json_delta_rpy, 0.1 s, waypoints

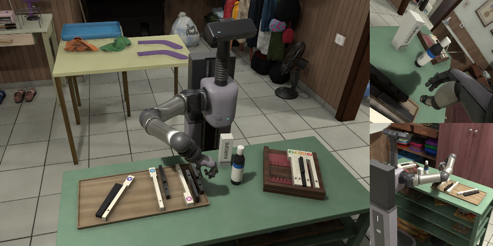R 519 -210 110, -1 0 -100, 9 100 0, 19, tips 12 23 105, 20 55 105, 5 55 106, -9 34 56. Base. Camera 1377 -507 945, -81 20 -55, 23 97 2

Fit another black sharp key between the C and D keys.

{"arm": {"position": {"x": -32.7, "y": -44.2, "z": -14.5}, "rotation": {"roll": -0.2, "pitch": -0.1, "yaw": 2.4}, "thumb": {"thumb_x": 0.1, "thumb_y": -0.1, "thumb_z": 0.2}, "index": {"index_x": 0.0, "index_y": 0.2, "index_z": 0.0}, "middle": {"middle_x": 0.0, "middle_y": 0.2, "middle_z": 0.0}, "ring": {"ring_x": 0.0, "ring_y": 0.0, "ring_z": 0.1}}, "base": {"forward": -0.3, "left": -0.3, "turn_left": 0.0}}
